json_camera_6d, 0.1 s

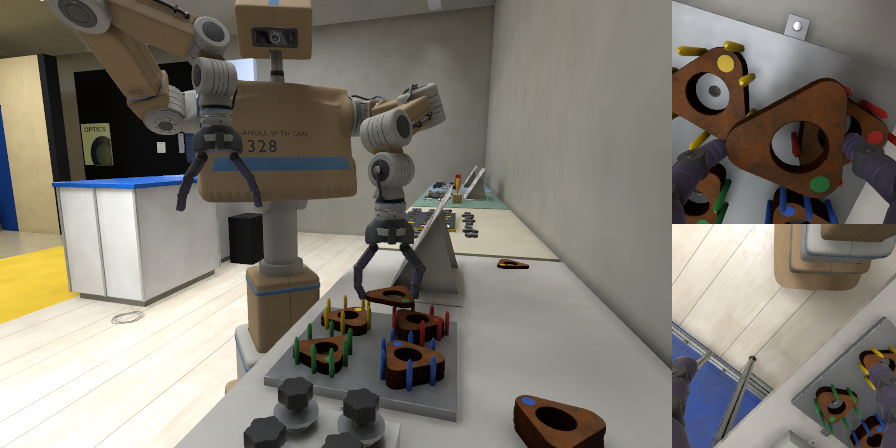R -228 -43 756, 0 99 17, 92 -7 38, 126, tips 0 -74 146, 0 74 147. L 101 132 742, 0 99 17, 100 0 1, 85, tips 0 51 146, 0 -50 147. Base. Camera 352, 0 -99 -17
{"right": {"position": [-0.228, -0.043, 0.756], "rotation": [-0.383, -0.155, 0.911, 0.924, -0.065, 0.377], "gripper": 0.126, "thumb": [0.000, -0.074, 0.146], "index": [0.000, 0.074, 0.147]}, "left": {"position": [0.101, 0.132, 0.742], "rotation": [-0.011, -0.165, 0.986, 1.000, 0.000, 0.011], "gripper": 0.085, "thumb": [0.000, 0.051, 0.146], "index": [0.000, -0.050, 0.147]}, "base": [0.000, 0.000, 0.000]}

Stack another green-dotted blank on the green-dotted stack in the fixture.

{"right": {"position": [-0.229, -0.042, 0.754], "rotation": [-0.383, -0.156, 0.911, 0.924, -0.067, 0.377], "gripper": 0.126, "thumb": [0.000, -0.074, 0.146], "index": [0.000, 0.074, 0.147]}, "left": {"position": [0.101, 0.132, 0.740], "rotation": [-0.011, -0.166, 0.986, 1.000, -0.002, 0.011], "gripper": 0.070, "thumb": [0.000, 0.030, 0.145], "index": [0.000, -0.020, 0.144]}, "base": [0.010, -0.014, -0.074]}
